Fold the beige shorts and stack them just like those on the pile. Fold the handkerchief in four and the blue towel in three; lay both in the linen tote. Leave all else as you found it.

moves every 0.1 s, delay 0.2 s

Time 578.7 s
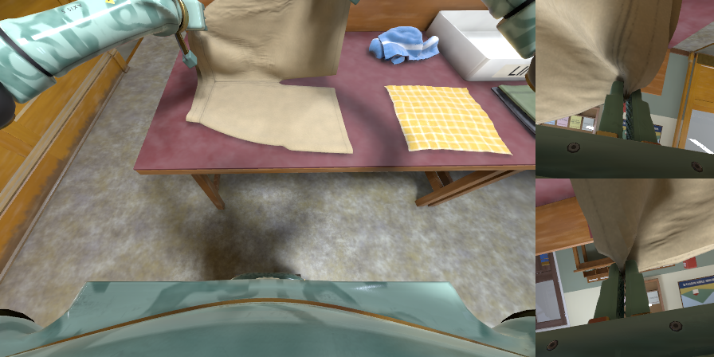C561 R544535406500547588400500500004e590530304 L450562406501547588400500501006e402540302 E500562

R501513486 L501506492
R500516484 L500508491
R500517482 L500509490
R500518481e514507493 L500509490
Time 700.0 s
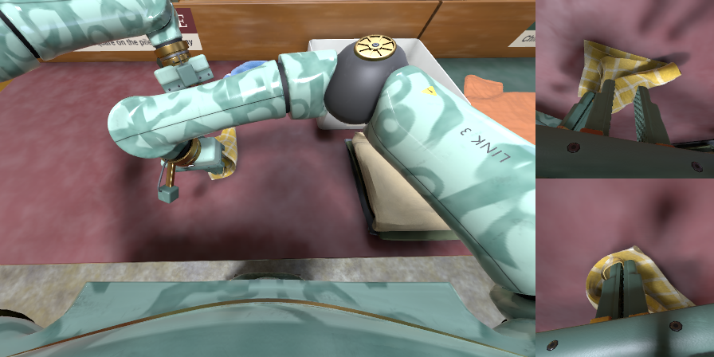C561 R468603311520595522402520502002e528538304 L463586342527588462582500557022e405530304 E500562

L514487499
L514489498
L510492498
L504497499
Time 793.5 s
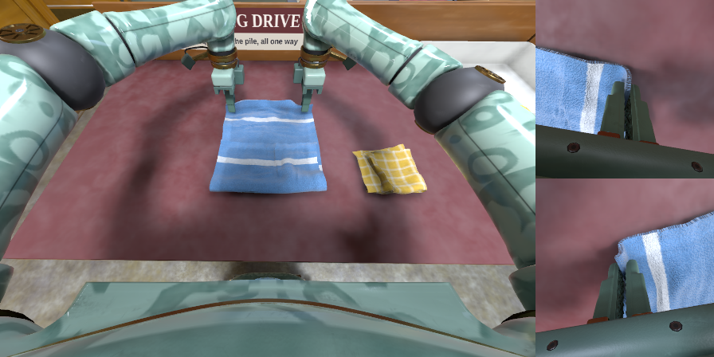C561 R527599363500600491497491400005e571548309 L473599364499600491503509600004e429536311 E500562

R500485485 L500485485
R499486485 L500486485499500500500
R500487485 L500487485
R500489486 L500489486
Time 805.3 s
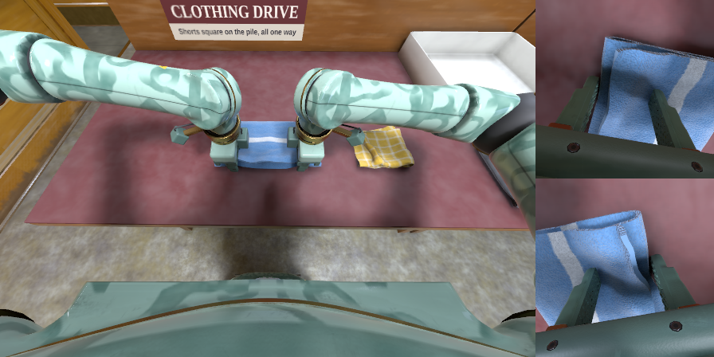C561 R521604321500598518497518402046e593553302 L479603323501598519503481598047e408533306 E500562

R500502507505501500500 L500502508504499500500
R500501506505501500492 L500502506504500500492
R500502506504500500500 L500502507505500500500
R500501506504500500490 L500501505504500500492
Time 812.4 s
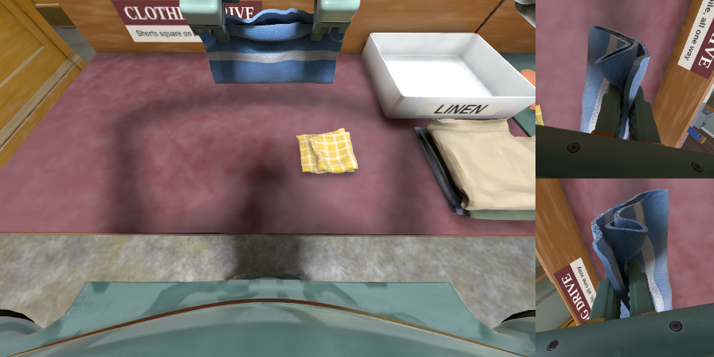C561 R522546354501582557497557418010e588523304 L480546355502582557503443582010e410507300 E500562

B508428498
B508427499
B508426499
B508426498
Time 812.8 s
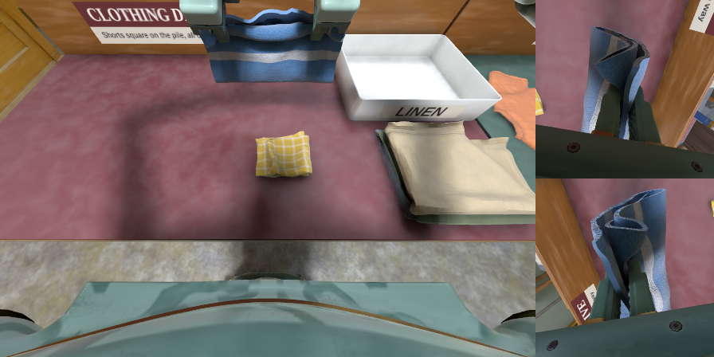C561 R522546354501582557497557418010e592523304 L480546355502582557503443582010e414507300 E500562

B508427498
B507427498
B507428499
B507432499
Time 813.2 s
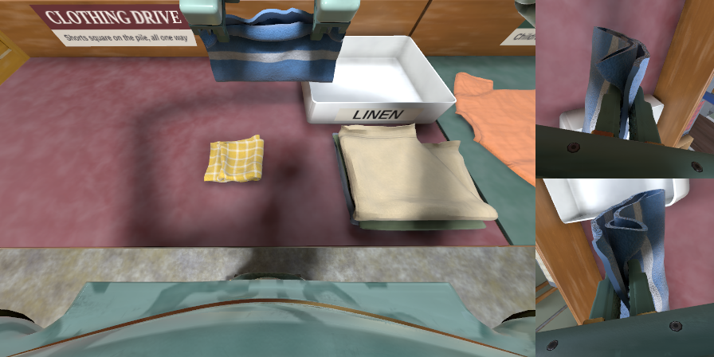C561 R522546354501582557497557418010e588523304 L480546355502582557503443582010e410507300 E500562

B507434499
B507437499
B506442499
B506446498
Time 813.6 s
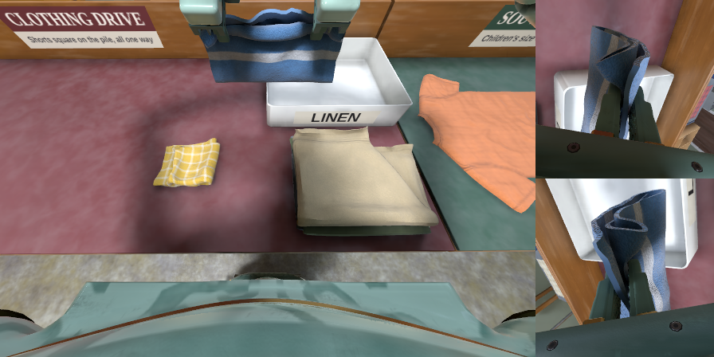C561 R522546354501582557497557418010e591523304 L480546355502582557503443582010e413507300 E500562

B505452499
B505457499
B504462499
B503468499
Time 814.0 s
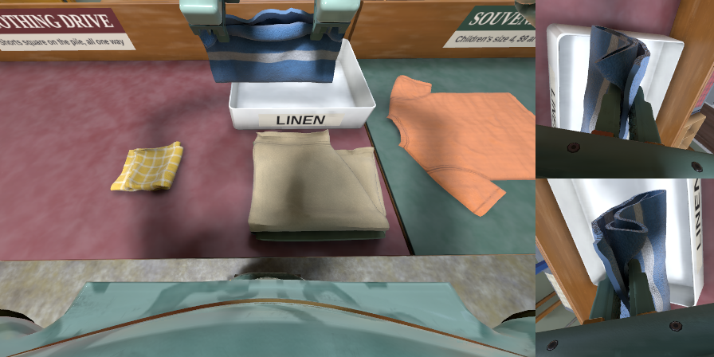C561 R522546354501582557497557418010e590523304 L480546355502582557503443582010e412507300 E500562

B502475500
B502482500
B502488500
hold
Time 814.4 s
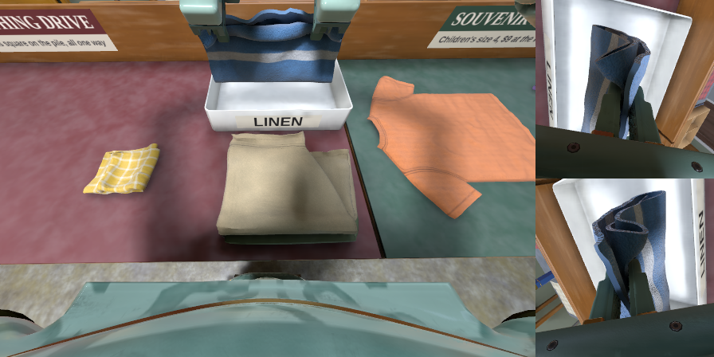C561 R522546354501582557497557418010e588523304 L480546355501582557503443582010e410507300 E500562

hold
hold
hold
hold
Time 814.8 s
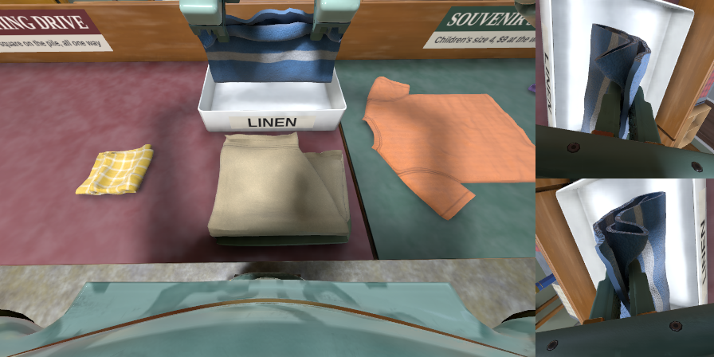C561 R522546354501582557497557418010e588523304 L480546355502582557503443582010e410507300 E500562

hold
hold
hold
hold
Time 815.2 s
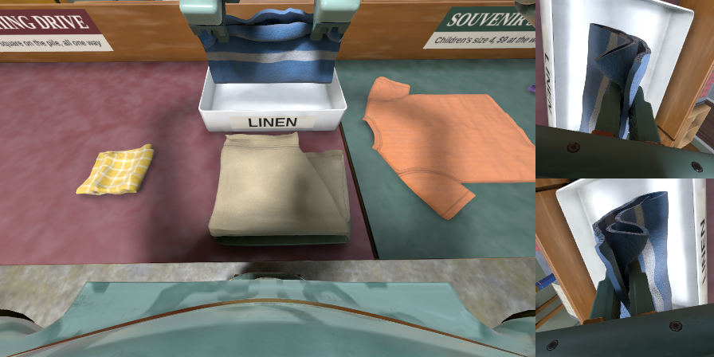C561 R522546354501582557497557418010e588523304 L480546355502582557503443582010e410507300 E500562

hold
hold
hold
hold
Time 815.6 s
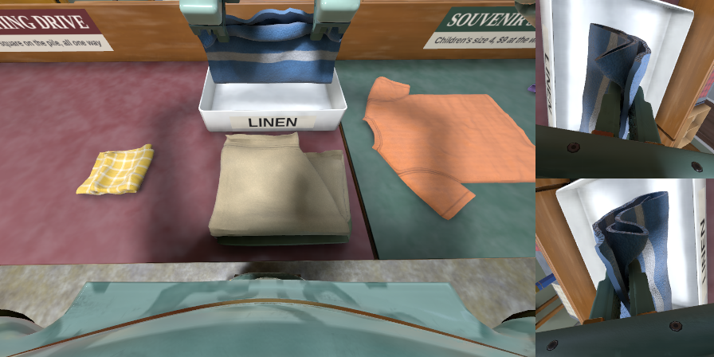C561 R522546354501582557497557418010e588523304 L480546355502582557503443582010e410507300 E500562

hold
hold
hold
hold
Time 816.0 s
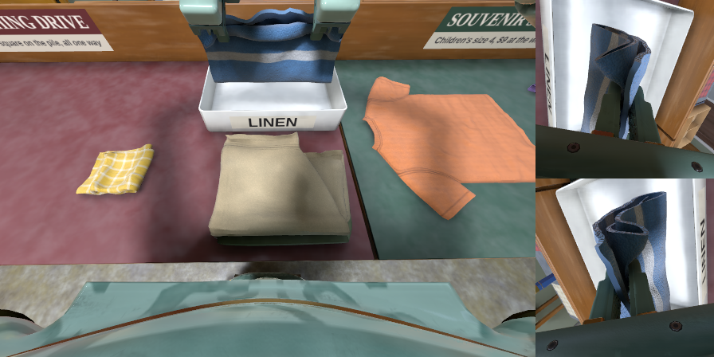C561 R522546354501582557497557418010e588523304 L480546355502582557503443582010e410507300 E500562

R500500507502500500500 L500500507502500500500
R500501515504500500500 L500501515504500500500
R500503520505500500500 L500503520505500500500
R500503522505500500500 L500503522505500500500
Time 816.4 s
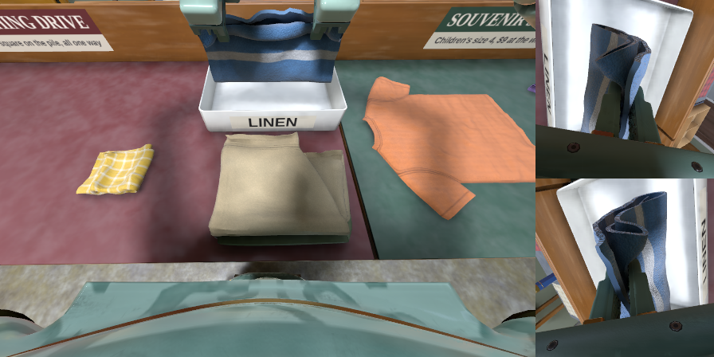C561 R522547356501581559498559419010e587525305 L480547357502581558503442581010e411509301 E500562

R500503525505500500500 L500503525505500500500
R500504527505500500500 L500503527505500500500
R501505530505500500500 L500505530505500500500
R501506532505500500500 L500506532505499500500
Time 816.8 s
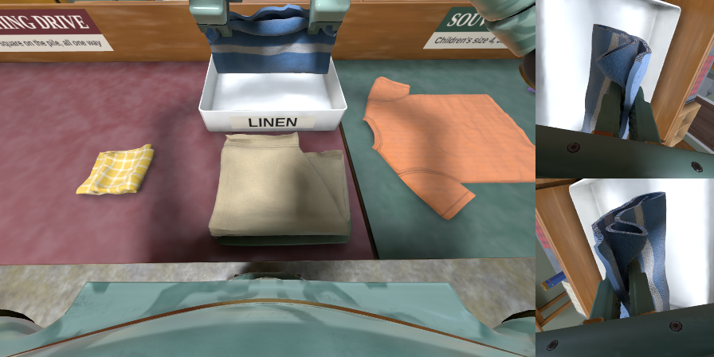C561 R522549368502577564498564423010e584530306 L480549369502577564502436577010e413513303 E500562

R500507534505500500500 L500507533505499500500
R500507535505499500500 L501507534506500500500
R500508535505499500500 L500508535506500500500
R500508535506500500500 L500508535505500500500
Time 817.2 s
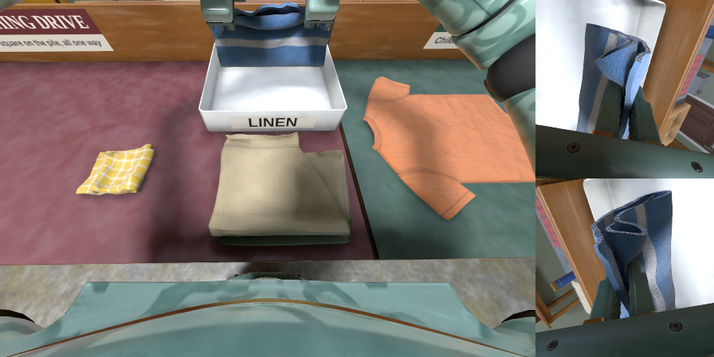C561 R522552380502574567498568426010e579535308 L480551381501574567502433574010e418519307 E500562

R501509536506500500500 L501509535505500499500
R501510536505500500500 L501510536506500499500
R500511535505500500500 L500511535506500500500
R499511533506499500500 L500511533505500500500
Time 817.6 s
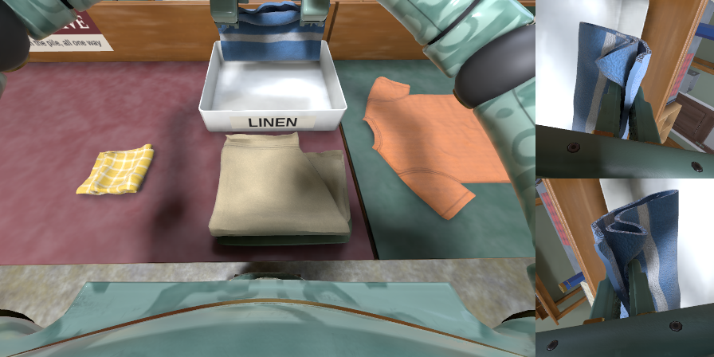C561 R523556396501569572498572431010e572538310 L480556396501570572501428570010e426525310 E500562

R500512531506499500500 L500512531505500500500
R500512530505500500500 L501513529506500500500
R500513527505500500500 L501513527506500500500
R499514524505500500500 L500514525505499500500
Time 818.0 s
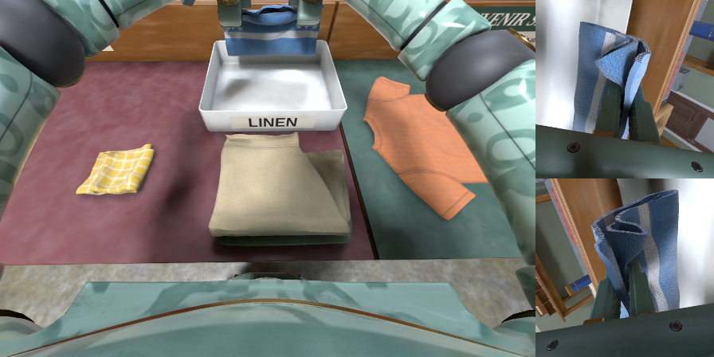C561 R523562411501564577499577436010e563539311 L480562412501564577501423564010e436531311 E500562

R500515520506500500500 L501514520505499500500
R500515516506500500500 L501515516505500500500
R499515511505499500500 L500515511505500500500
R499513507504500500500 L500513506505500500500
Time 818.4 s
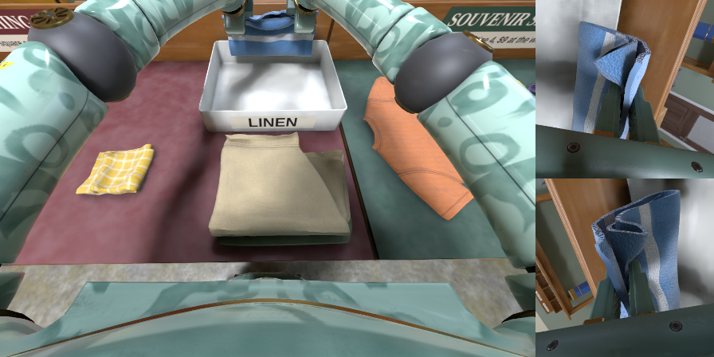C561 R523568420501560580499580440010e553541310 L481568420501560580501420560010e449537311 E500562

R500507503503500500500 L501508502
L501502500502500499500
hold
R500499499
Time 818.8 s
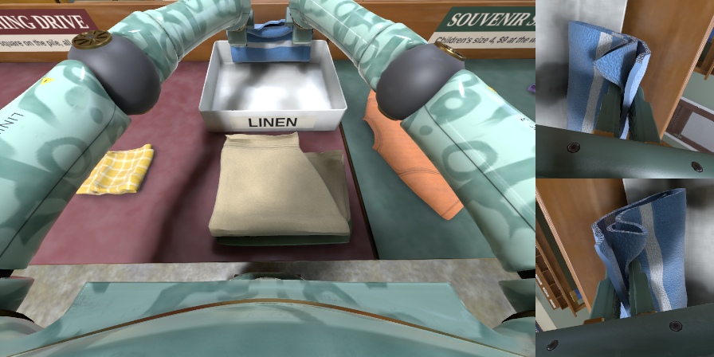C561 R523573422501556583500583444010e551543310 L481573423501556583501417556010e451540311 E500562

L499499500
hold
hold
hold
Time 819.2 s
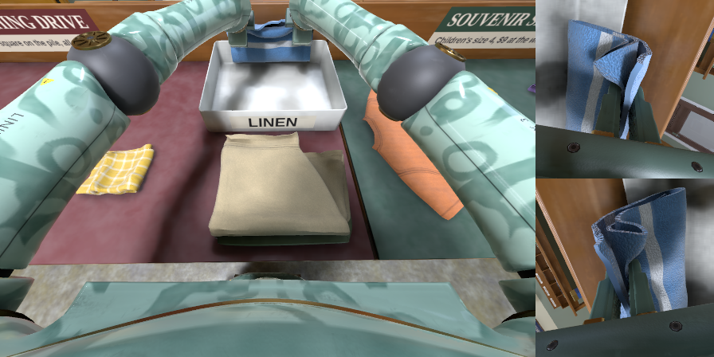C561 R523573422501556583500583444010e551543310 L481573423501556583500417556010e451540311 E500562

R499502498 L500502498
R499506497 L499506497500500500500
R500509496500500500500 L498508496499500501500
R500509495499500500500 L499509495498500501500
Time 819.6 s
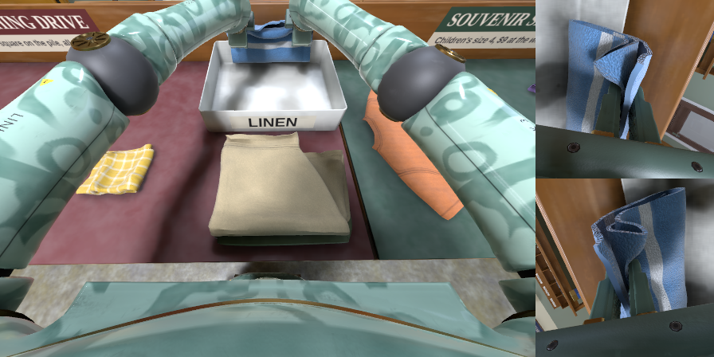C561 R522575422501556583500583444010e552544310 L480575422501556583500417556010e449540311 E500562

R500509492498500501500 L500510492498500500500
R500509491497500500500 L500510491498500500500e489499501
R500510490497500500500 L499510490497500500500e489498502
R500510489496500500500 L500509488496500500500
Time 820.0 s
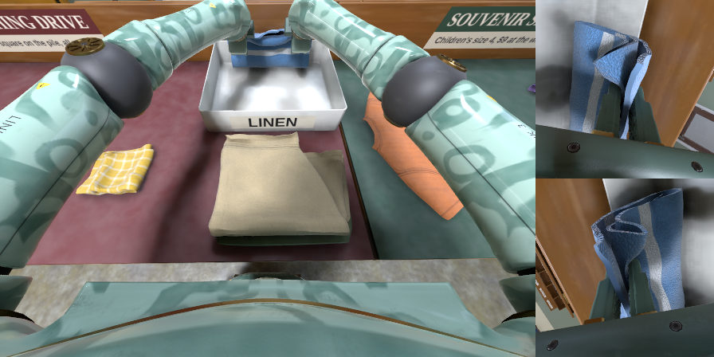C561 R522580419501559581499581441010e555547310 L480580419501559581501419559010e445541311 E500562

R500511488496500500500 L500511487495500500500
R500511488496500500500 L500511488495500500500
R500512487496500500500 L500512488495500500500
R500512488495500500500 L500512488496500500500
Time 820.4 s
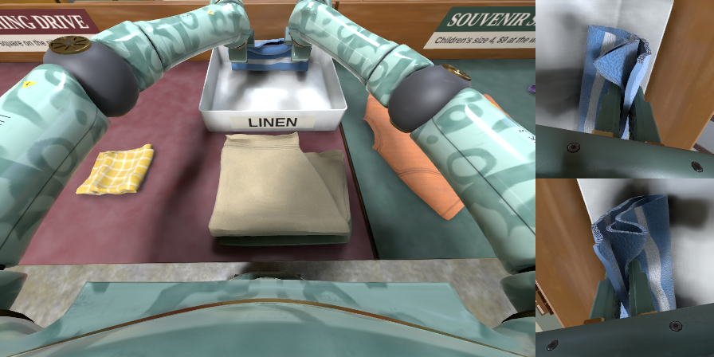C561 R522585414501564577499577436010e559550310 L480585414501564577501423564010e441541311 E500562

R500512488495500500500 L499511488495500500500
R500512488495500500500e505501500 L499511488495500500500
R500512489495500500500e504501500 L500512488495500500500
R500511489494500500500 L500512488494500500500
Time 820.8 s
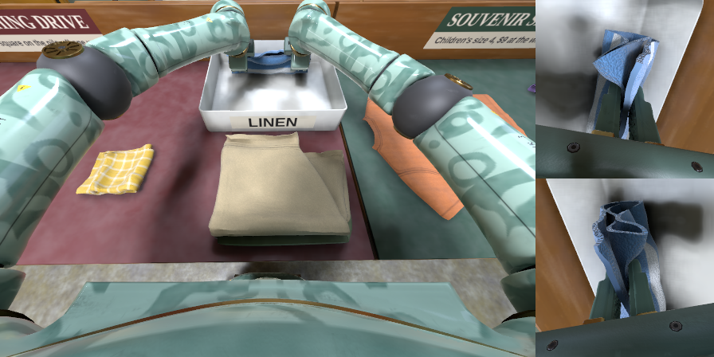C561 R522590410501568573499573432010e563552309 L480589410501569573501427569010e438543311 E500562

R500512490494500500500 L500512489494500500500
R500510491495500500500 L501510490495500500500
R500510491496500500500 L500510491496500500500
R500510492497500500500 L500509492497500500500
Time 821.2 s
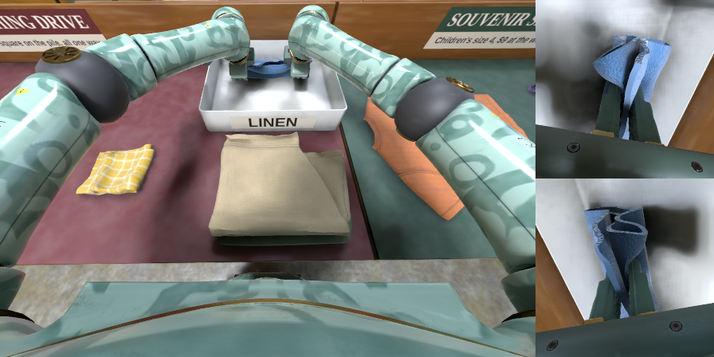C561 R522595405501574567499567426010e564553309 L480595405501574567501433574010e436544311 E500562

R500509493497500500500 L500508494497500500500
R500507494497500500500 L500507494
R500503496 L500504496498500500500
hold
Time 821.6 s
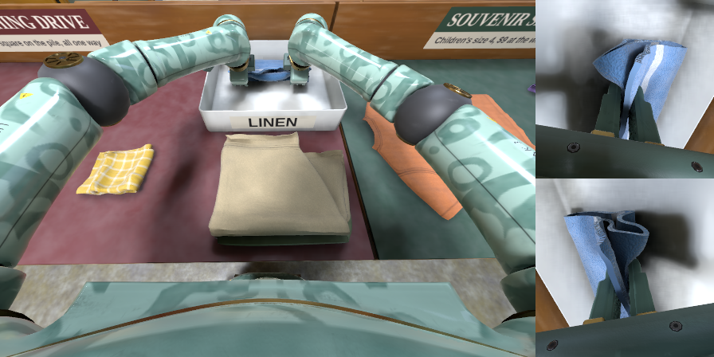C561 R522599403501576565499565424010e564555308 L480598403501576565501435576010e435546311 E500562

hold
hold
hold
R500501495 L500500495500499500500
R501501492500500500512 L500501491501499499512
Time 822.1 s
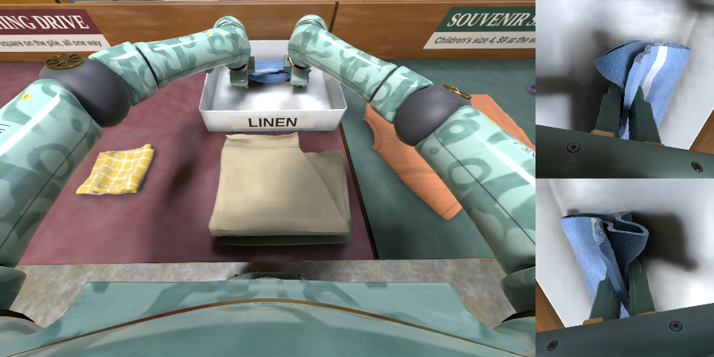C561 R522599403501576565499565424010e564555308 L480599403501577564501436577010e435546311 E500562

R501500495 L500499495
R500497501499500500520 L500497500500500500512
R499496503 L500496503498500500500
R500496501498500500500 L500497501497500500500
